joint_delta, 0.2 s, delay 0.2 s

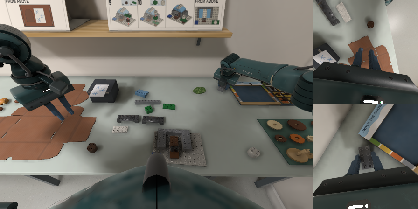R joints 87 32 -107 48 -108 61 70, 683 -391 22, 36 -34 -87, -69 -72 -1, 34. L joints 95 71 -82 124 -82 100 -75, 359 292 158, 0 1 -100, -79 62 1, 19. Torso joints 305. Base. Head 0 46. Camera 110 0 454, 70 0 -72, 0 -100 0

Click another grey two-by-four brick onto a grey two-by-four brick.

R504502501503500504500466 B500500500
